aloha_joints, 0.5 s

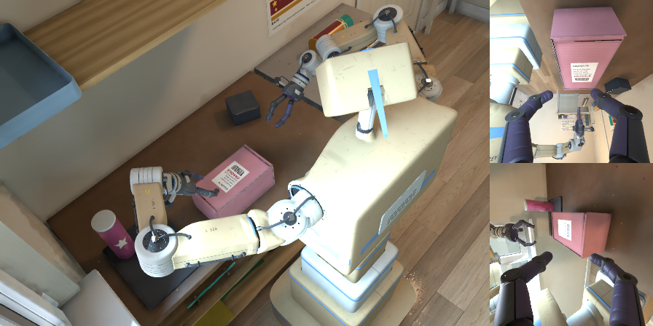R joints 104 43 -116 105 -16 26 -102, 410 -63 225, 1 84 -55, 0 -55 -84, 60, tips 0 -38 146, 0 38 147. L joints 116 66 -112 104 -57 41 -40, 378 270 230, 0 -67 -74, 100 0 0, 60, tips 0 39 146, 0 -37 146. Torso joints 464. Base. Camera -313 601 1259, 51 -36 -79, -69 -72 -12
[2.025, 1.146, -1.950, 1.811, -0.989, 0.714, -0.691, 0.47, 0.000, 0.039, 0.146, 0.000, -0.037, 0.146, 1.824, 0.745, -2.018, 1.841, -0.279, 0.450, -1.788, 0.47, 0.000, -0.038, 0.146, 0.000, 0.038, 0.147, 0.464, 0.000, 0.000, 0.000]

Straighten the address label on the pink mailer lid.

done
